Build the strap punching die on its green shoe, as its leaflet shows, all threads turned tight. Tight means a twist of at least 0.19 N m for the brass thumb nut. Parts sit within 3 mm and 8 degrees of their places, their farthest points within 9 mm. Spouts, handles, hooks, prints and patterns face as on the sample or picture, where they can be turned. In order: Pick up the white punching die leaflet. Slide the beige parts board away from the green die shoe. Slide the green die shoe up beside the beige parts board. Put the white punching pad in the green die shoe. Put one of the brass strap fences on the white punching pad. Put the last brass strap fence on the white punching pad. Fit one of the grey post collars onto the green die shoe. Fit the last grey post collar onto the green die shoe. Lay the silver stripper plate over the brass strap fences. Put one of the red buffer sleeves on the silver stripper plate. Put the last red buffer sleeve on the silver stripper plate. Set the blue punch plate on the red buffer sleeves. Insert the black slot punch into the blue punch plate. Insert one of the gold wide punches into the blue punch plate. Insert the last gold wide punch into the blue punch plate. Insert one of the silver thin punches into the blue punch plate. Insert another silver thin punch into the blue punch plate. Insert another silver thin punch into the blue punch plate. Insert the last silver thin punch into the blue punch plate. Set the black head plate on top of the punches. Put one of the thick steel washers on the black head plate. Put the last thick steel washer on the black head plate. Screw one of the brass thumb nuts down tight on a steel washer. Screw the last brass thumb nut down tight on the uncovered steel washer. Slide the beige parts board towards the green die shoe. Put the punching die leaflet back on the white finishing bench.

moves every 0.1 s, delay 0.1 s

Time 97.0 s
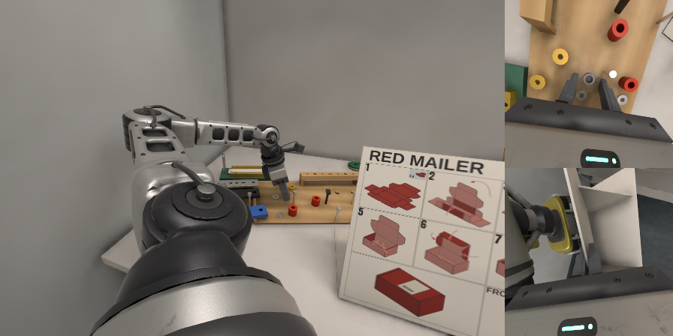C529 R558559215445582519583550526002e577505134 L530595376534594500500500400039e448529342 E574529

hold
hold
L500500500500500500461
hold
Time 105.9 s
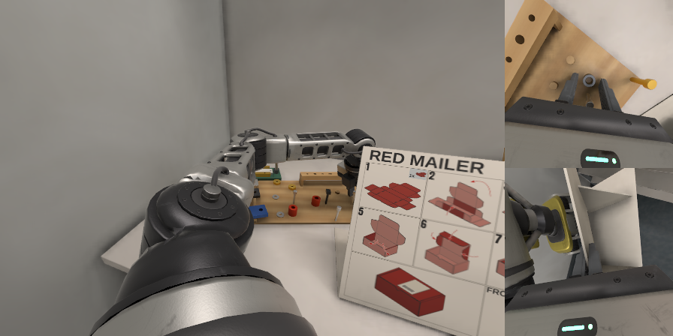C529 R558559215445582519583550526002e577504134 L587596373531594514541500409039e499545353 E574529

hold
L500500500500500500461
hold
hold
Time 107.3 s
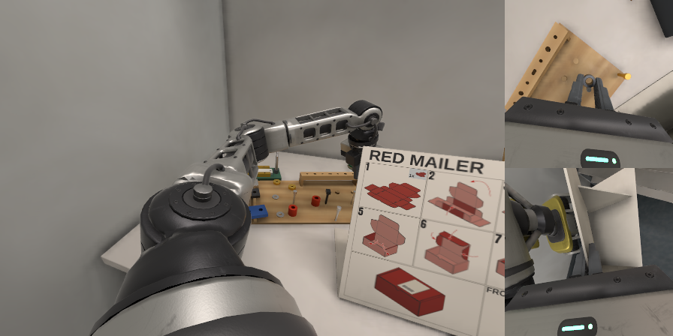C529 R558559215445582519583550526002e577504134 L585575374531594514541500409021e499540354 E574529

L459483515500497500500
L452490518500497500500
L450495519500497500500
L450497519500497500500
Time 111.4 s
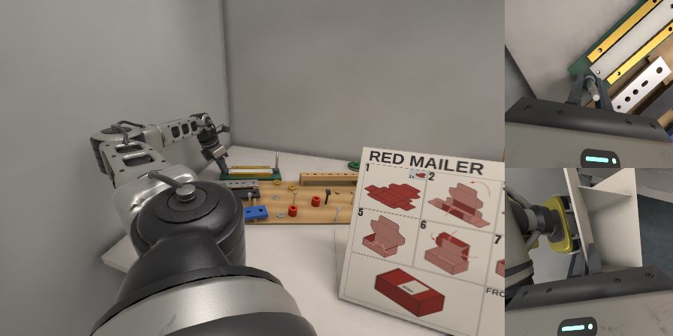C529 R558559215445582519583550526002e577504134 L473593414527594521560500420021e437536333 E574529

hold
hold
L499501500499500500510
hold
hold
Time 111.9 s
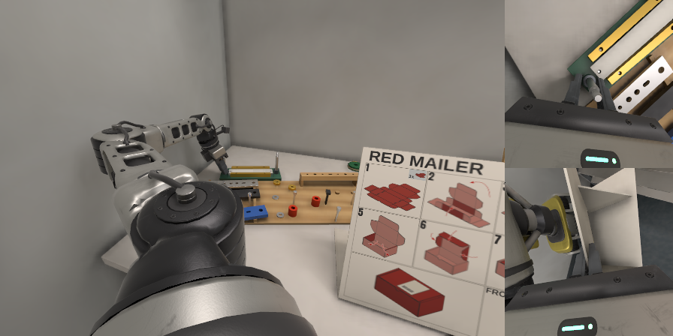C529 R558559215445582519583550526002e577504134 L472593414527594520560499420031e438536334 E574529

hold
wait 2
L501486500
L501469500
L500455500
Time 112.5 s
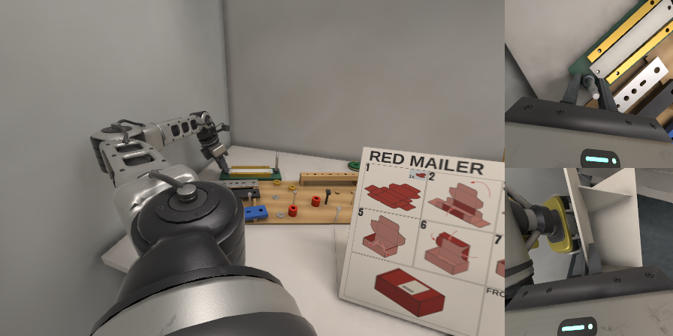C529 R558559215445582519583550526002e577504134 L473589414527594520560499420031e438535333 E574529

L500448500e502488500
L500448499e503490501
L501453496500501501500e504490503
L501467492498505503500
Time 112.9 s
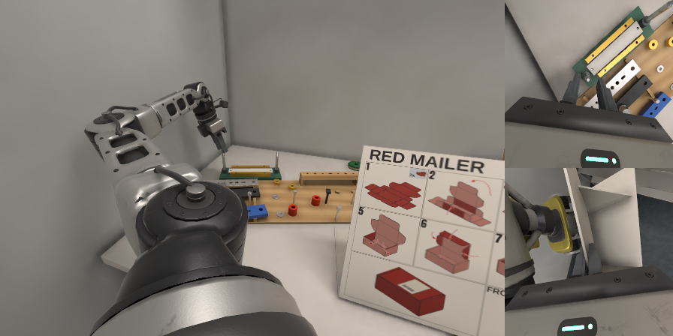C529 R558558215445582519583550526002e577504134 L473567413527594520560500420031e438530334 E574529

L502483488497509505528
L503494485496513507500
L503500482495516508500
L503506481496516508500
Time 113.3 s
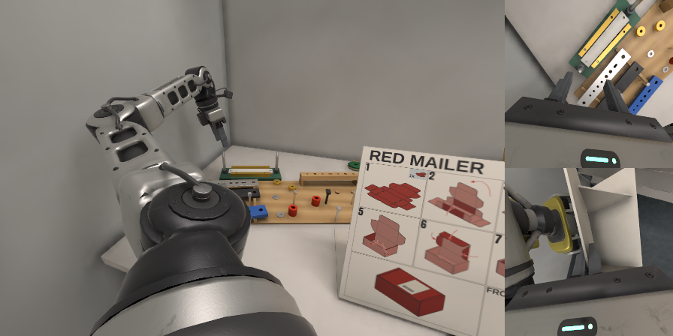C529 R558559215445582519583550526002e577504134 L474561408522597512547500412059e440526335 E574529

L502514481497515508500
L501529480497515508500
L502541480497515509500
L503547481498515509500
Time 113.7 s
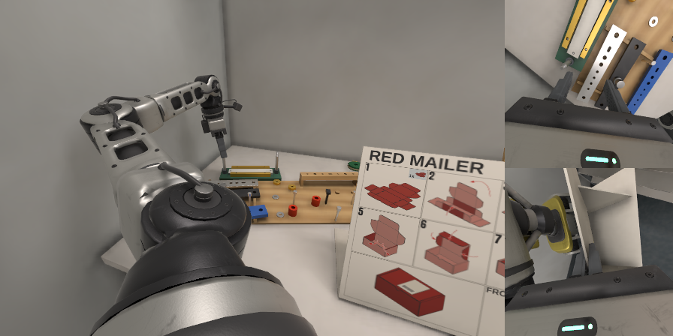C529 R558559215445582519583550526002e577504134 L475570399511599503526500403059e438525334 E574529

L502546482498515509500e497505498
L501539487499511506500e498506499
L501529493499506503500e500505501
L500515496
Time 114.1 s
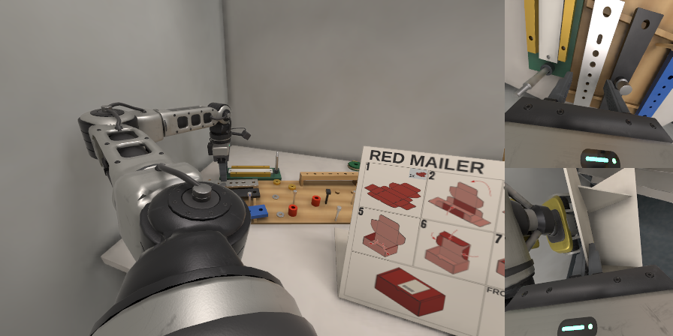C529 R558559215445582519583550526002e577504134 L476588393500600500507500400059e437527332 E574529

L500505499
hold
hold
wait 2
L500506501501500500500
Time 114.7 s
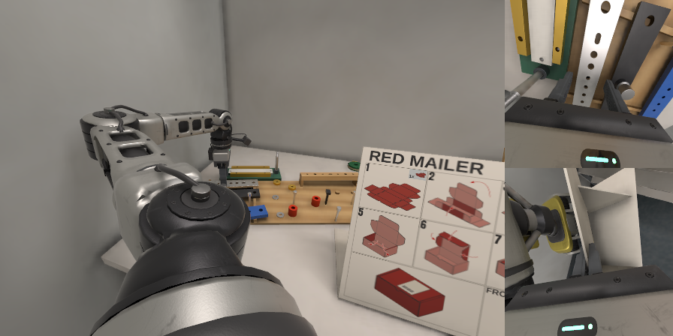C529 R558559215445582519583550526002e577504134 L476590392500600499507499400059e437528332 E574529

L500511501501499500500
L500513501
L500511500
L500506500
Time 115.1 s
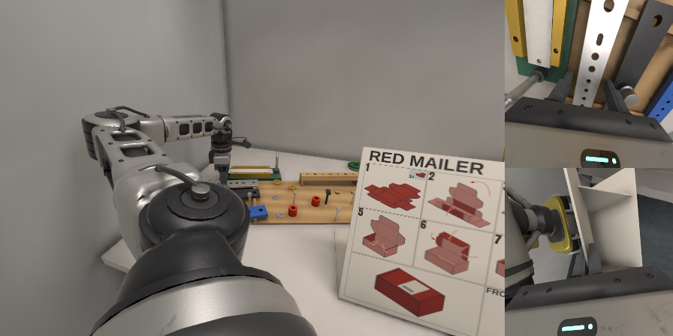C529 R558559215445582519583550526002e577504134 L476594393500600500508500400059e437528333 E574529

L500502500
hold
L500500500500500500460
L500500500500500500460
L500500500500500500460
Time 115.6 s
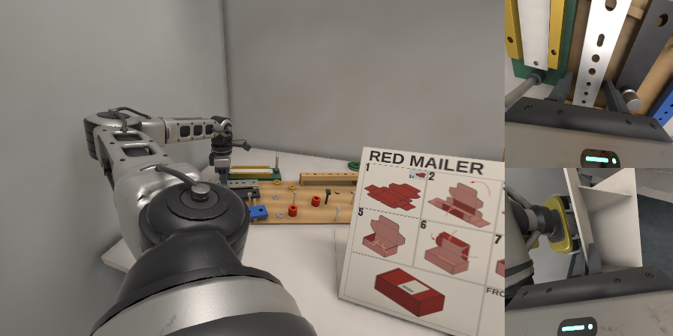C529 R558559215445582519583550526002e577504134 L476596393500600500508500400059e437529333 E574529

L500500500500500500490
L500500500500500500490
L500500500500500500490
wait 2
L501487501
L503475503
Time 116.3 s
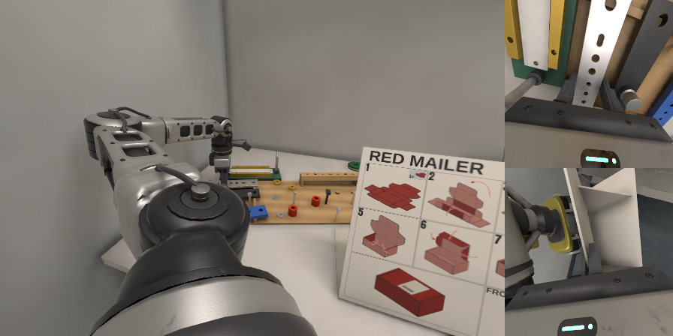C529 R558559215445582519583550526002e577504134 L476596393500600500508500400042e437529333 E574529

L503475503500496500500
L504482503500492500500
L504488503500487500500e503501503
L504490503500483500500e503502503
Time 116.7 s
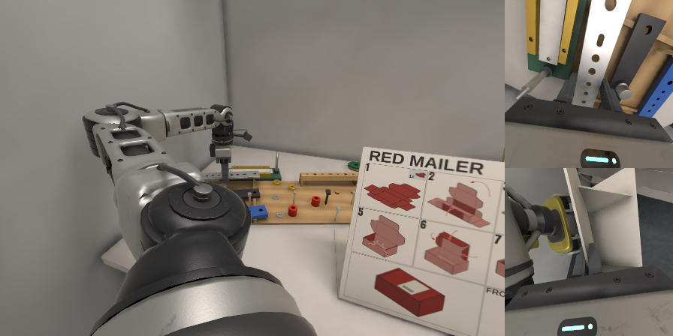C529 R558559215445582519583550526002e577504134 L477587394500600500513500401042e438527333 E574529

L503491503500481500500
L503491503500481500500
L503491503500481500500
L504491504501481500500
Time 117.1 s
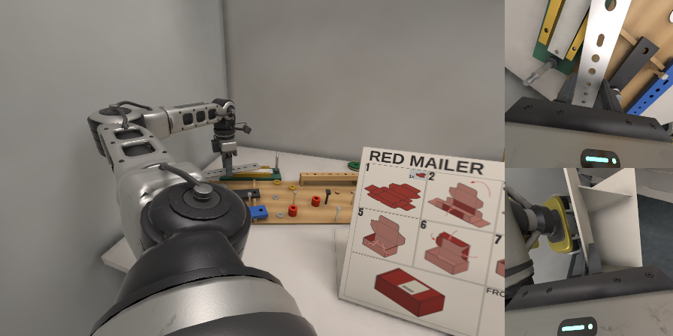C529 R558559215445582519583550526002e577504134 L479583395500600500539500408042e439527335 E574529

L504491504501481500500
L504491504500481500500
L505491504500481500500
L505490504500481500500e506501505
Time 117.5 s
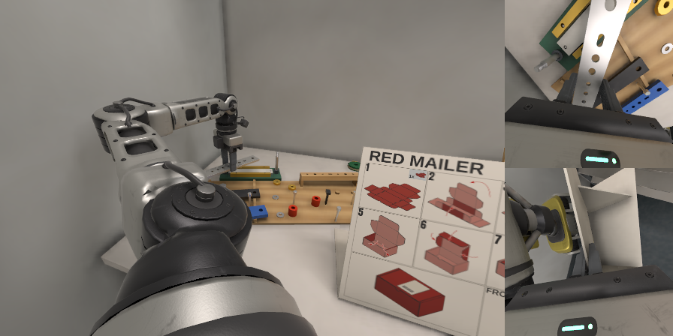C529 R558559215445582519583550526002e577504134 L480579397500600501564501423042e441526336 E574529

L505490504500481500500e506503505
L505490505500481500500
L505491505500481500500
L505491504500481500500
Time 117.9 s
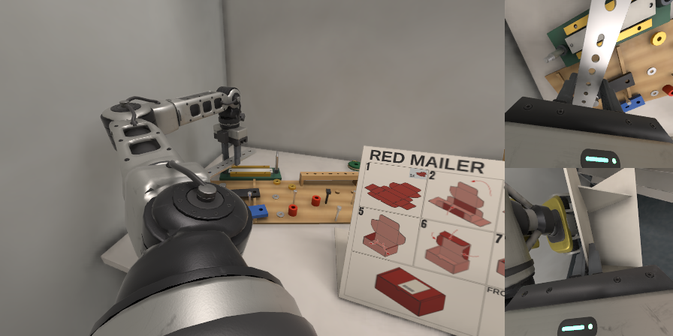C529 R558558215445582519583550526002e577504134 L483575399500600500583501444042e444526338 E574529

L505490504500481500500
L505490505500481500500
L505491505501481500500
L505492504501481500500
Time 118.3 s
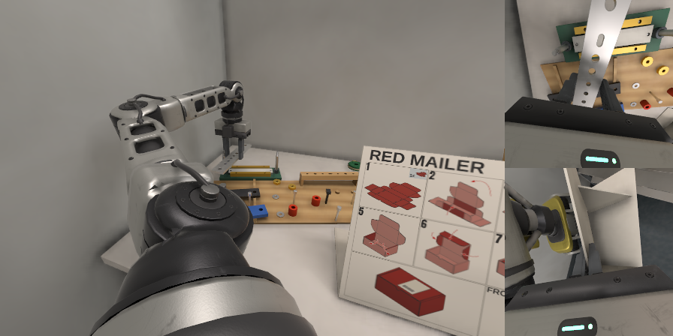C529 R558558215445582519583550526002e577504134 L485571401500600500595500470042e447525340 E574529

L505493505500481500500
L506494505500481500500
L505495505500481500500e508504506
L505495504500481500500e508505506
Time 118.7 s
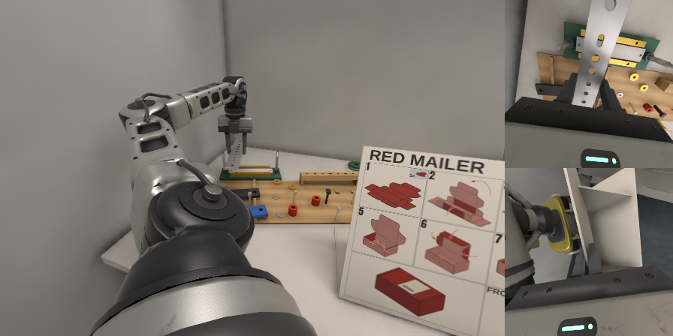C529 R558558215445582519583550526002e577504134 L487568403499600500600501499042e450525342 E574529

L505496504500481499500
L505497504500481500500
L504497504501481500500
L504497504501481500500
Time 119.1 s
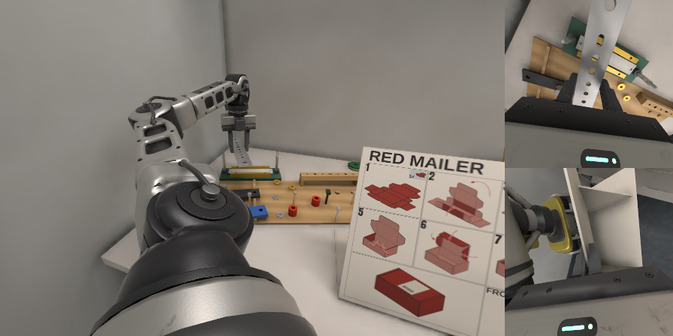C529 R558559215445582519583550526002e577504134 L489567405500600500596500527042e453527344 E574529

L505498504500481500500
L505499505500481500500
L505499505500481500500
L504499504500481500500
